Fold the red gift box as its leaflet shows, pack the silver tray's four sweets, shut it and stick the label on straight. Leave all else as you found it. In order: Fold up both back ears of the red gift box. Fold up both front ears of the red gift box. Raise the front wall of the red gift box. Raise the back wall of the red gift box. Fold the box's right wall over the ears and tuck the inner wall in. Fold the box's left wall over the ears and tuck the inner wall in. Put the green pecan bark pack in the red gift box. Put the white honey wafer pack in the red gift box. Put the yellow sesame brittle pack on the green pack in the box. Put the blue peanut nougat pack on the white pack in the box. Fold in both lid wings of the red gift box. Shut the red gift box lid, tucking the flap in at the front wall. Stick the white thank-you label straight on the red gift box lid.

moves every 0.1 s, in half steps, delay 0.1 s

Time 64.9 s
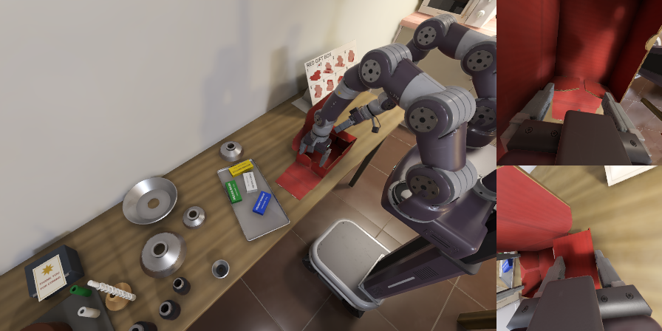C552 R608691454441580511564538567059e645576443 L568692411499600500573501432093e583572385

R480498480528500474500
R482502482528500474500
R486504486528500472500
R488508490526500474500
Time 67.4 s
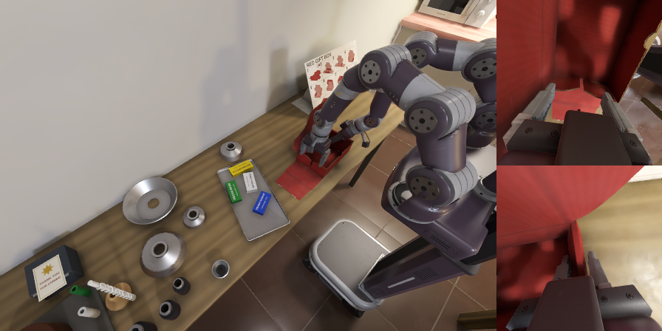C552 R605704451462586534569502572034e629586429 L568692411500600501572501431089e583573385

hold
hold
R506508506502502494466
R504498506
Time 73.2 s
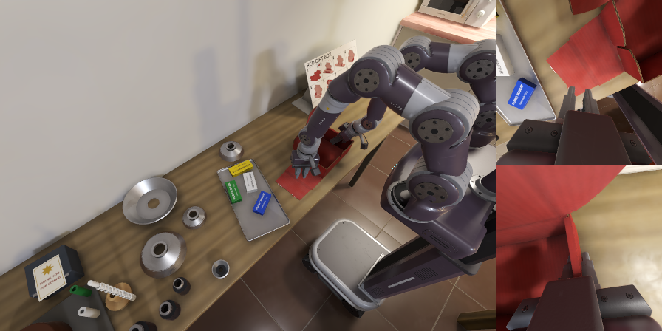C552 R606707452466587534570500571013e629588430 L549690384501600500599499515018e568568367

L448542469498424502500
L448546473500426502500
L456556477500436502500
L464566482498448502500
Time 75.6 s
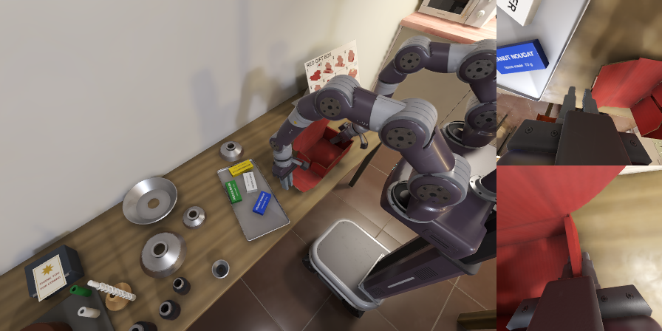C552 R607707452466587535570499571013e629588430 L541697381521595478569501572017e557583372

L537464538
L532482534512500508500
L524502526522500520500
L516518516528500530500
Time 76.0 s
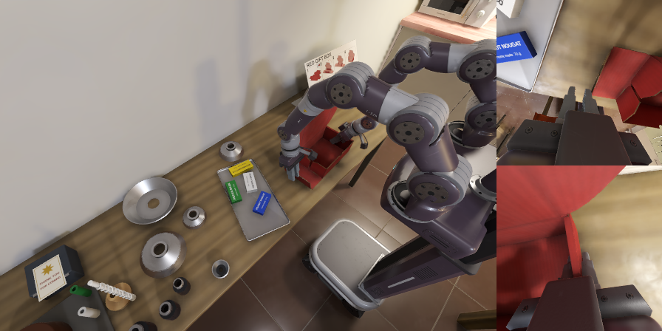C552 R607707452466587534570499571013e629588430 L547693388515598485569500572018e563577374

L510524510530500532500
L506516506522500520500
hold
hold
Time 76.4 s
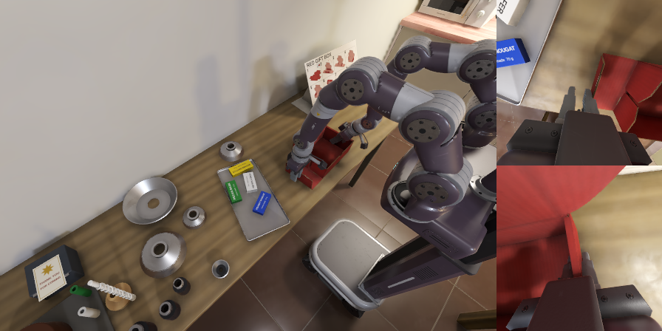C552 R607707452466587534570499571013e629588430 L548696389500600500569500572018e566574372

hold
L494498492500500500540
L486498486502500504500
L488496494518498522500
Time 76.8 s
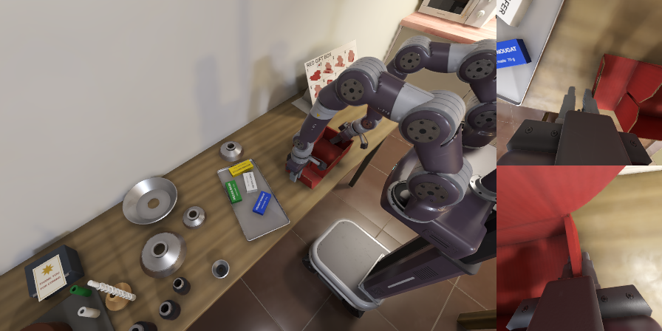C552 R607707452466587534570499571013e629588430 L547696387499600501569500572047e565574371

L496492510537498542500
L500488516547500551500
L500488514547500547500
L500498512546498517500
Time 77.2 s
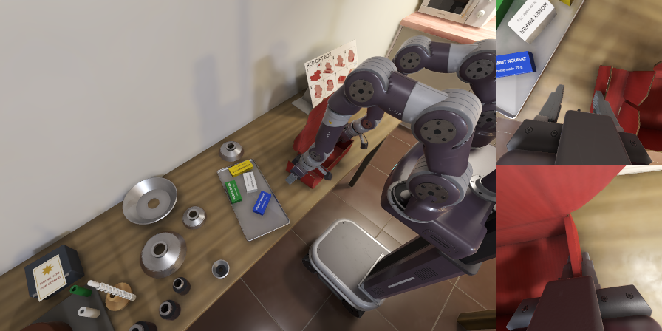C552 R606707452465587534570500572013e629588430 L546694390469591528569500573057e570573368

L502508512546500485500
R500510500 L506514514546500465500
L510516516545500459500
L516518520547500455500
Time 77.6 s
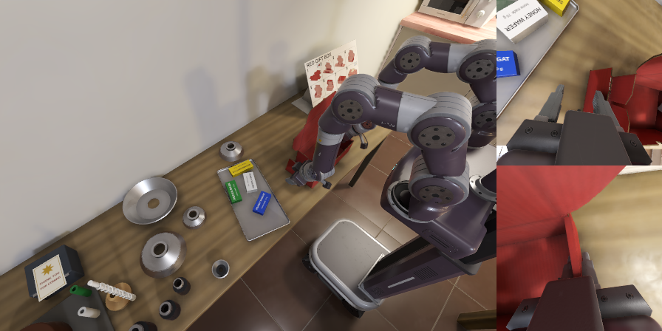C552 R607707452466587535570499571013e629588430 L546697392484581556565465568058e558581358

L520516524549500453500
L524514526547500455500
L526512526541500461500
L520508518526500476500
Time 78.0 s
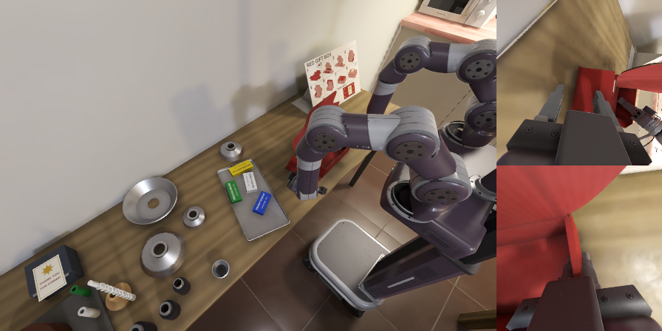C552 R607707452466587535571499571013e629588430 L551700397507560580547428550058e546597351

hold
L504498502502500500500
R500510500502498504500
hold
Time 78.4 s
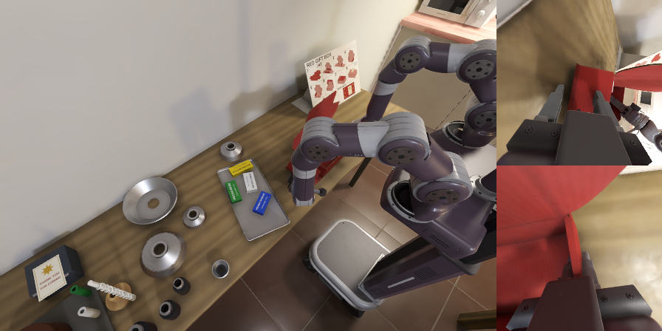C552 R607707452466587534570499571013e629588430 L552700398510556582544423547058e545599350

hold
L510502510
L518504518
L520502520
L516498516
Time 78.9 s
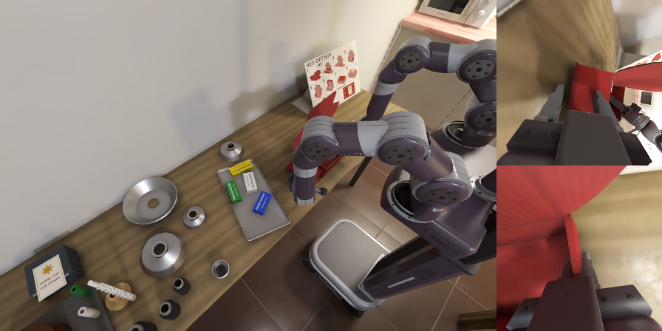C552 R606707452466587534570499571013e629588430 L554701400510556582544424547058e546600353

L512496512
L506492508
L506482508498500502500
L510474510494500506500
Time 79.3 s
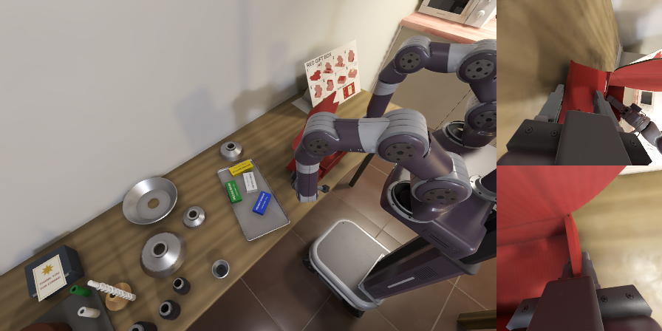C552 R606707452466587534570499571013e629588430 L555700402509556582544424547058e547598355

L514472516486500514500
L516472520478502520500
L520476524474502524500
L522478526472500526500
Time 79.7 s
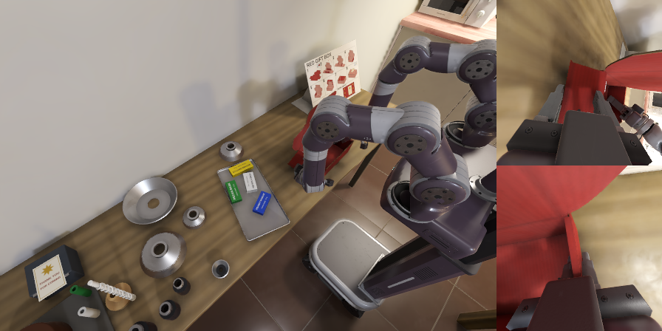C552 R606707452466587534570499571013e629588430 L558694405503566575552435555058e556586363

L524482526472500526500
L522486526470502528500
L522490526470502528500
L520494524470500528500
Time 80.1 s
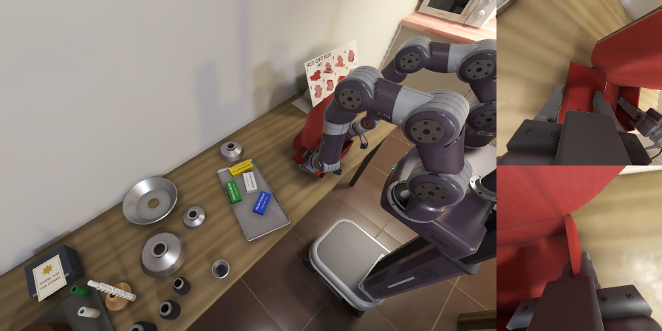C552 R606707452466587534570500571013e629588430 L562691410488579560563459566058e572576374

L518498522470500528500
L516500520472500526500
L516502518472500526500
L514504516472500526500
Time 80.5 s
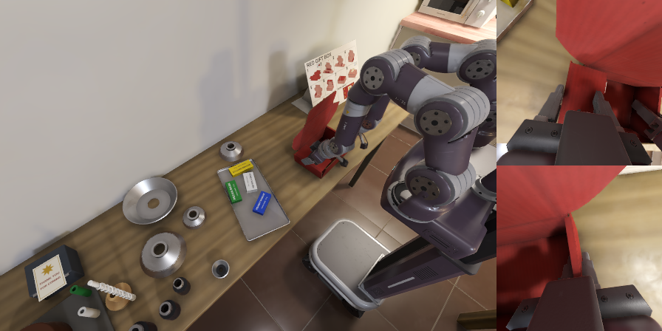C552 R607707452466587534570500571013e629588430 L566690413472586544568486572058e587572382

L508506510480502516500
hold
L502504502
hold
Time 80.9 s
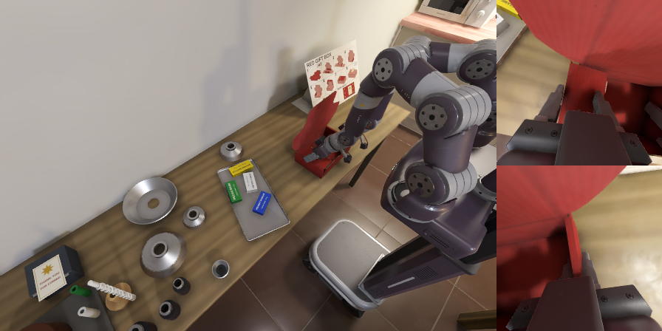C552 R607707452466587534570500571013e629588430 L567691415464587534569500572058e592572385

hold
hold
hold
L502504502500500500500
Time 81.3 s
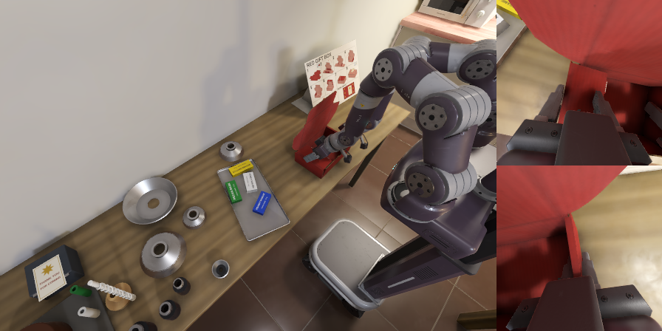C552 R607707452466587534570499571013e629588430 L567691415464587534569500572058e592572385

hold
L502504502500500500474
L502506502500502500500
L502508502500504500500
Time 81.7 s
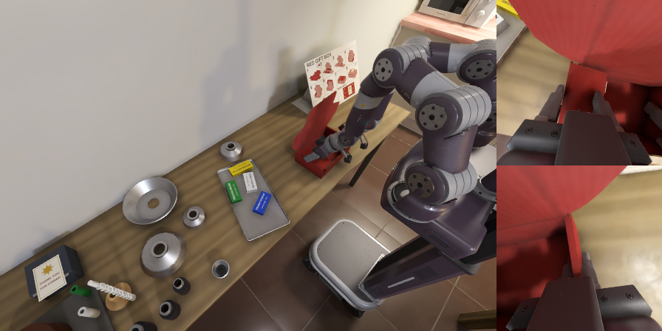C552 R607707452466587534570500571013e629588430 L567691415464587535569500572032e592573386

L500510500
L500512500
L500516500
L500516498
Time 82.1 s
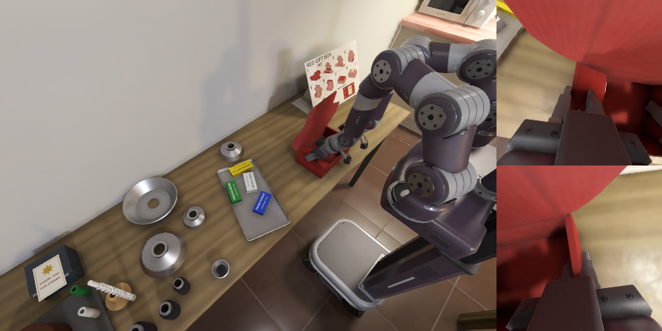C552 R607707452466587534570500571013e629588430 L567693415464587535570500571032e591575386

L492514492
L486516486
L488524486498500500500
L492530490
